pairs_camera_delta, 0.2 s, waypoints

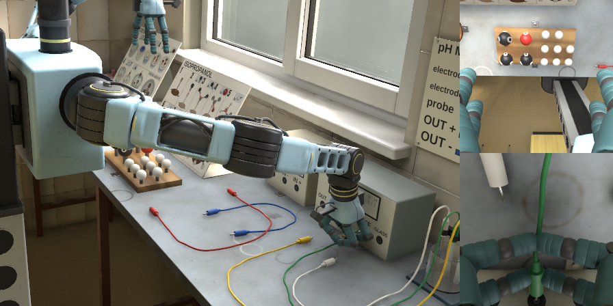R 266 212 1292, 11 89 45, -52 -33 78, 0, tips 19 -6 107, 19 6 107, -19 11 107, -19 -12 107. L -221 -301 1551, -6 93 36, 52 33 -79, 112, tips 19 66 131, 19 -66 131, -19 -66 131, -19 66 131. Base. Camera 663, 5 -93 -36

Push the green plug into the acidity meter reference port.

R: position x=+5 y=+0 z=+4 rotation rx=+0.0 ry=+0.0 rz=-0.1 grip=+1 thumb thumb_x=+0 thumb_y=+14 thumb_z=-13 index index_x=+0 index_y=-20 index_z=-21 middle middle_x=+0 middle_y=-19 middle_z=-19 ring ring_x=+0 ring_y=+20 ring_z=-19 | L: position x=+0 y=+0 z=+0 rotation rx=+0.1 ry=+0.0 rz=+0.0 | base forward=+0 left=+0 turn_left=+0.0
